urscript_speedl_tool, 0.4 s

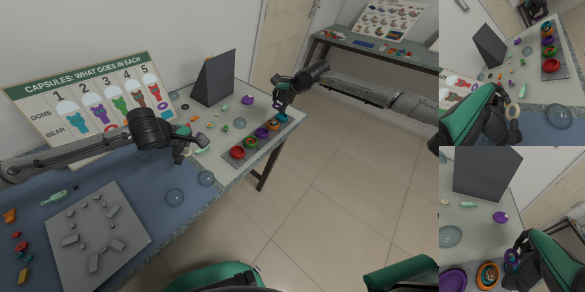R 250 412 572, 0 100 0, -12 0 99, 19, tips 17 23 106, 17 70 108, 6 44 66, -10 42 58, -22 41 53. L -95 411 322, -1 100 0, -19 0 -98, 20, tips 17 -22 107, 17 -70 108, 6 -45 65, -10 -41 59, -22 -41 53. Base. Head -14 42. Camera 490, 2 76 65, 100 -3 0

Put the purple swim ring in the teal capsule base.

speedl(in_tool([-0.083, 0.028, 0.000, 0.01, 0.01, 0.11]), a=5) # right
rq_move(243) # right
set_thumb([0.000, 0.000, 0.000]) # right
set_index([0.000, 0.000, 0.000]) # right
set_middle([0.000, 0.000, 0.000]) # right
set_ring([0.000, 0.000, 0.000]) # right
set_little([0.000, 0.000, 0.000]) # right
speedl(in_tool([0.201, -0.126, 0.001, 0.00, 0.01, -0.34]), a=5) # left
rq_move(242) # left
set_thumb([0.000, 0.000, 0.000]) # left
set_index([0.000, 0.000, 0.000]) # left
set_middle([0.000, 0.000, 0.000]) # left
set_ring([0.000, 0.000, 0.000]) # left
set_little([0.000, 0.000, 0.000]) # left
set_base([0.000, 0.000, 0.000])
set_head([0.00, 0.00])
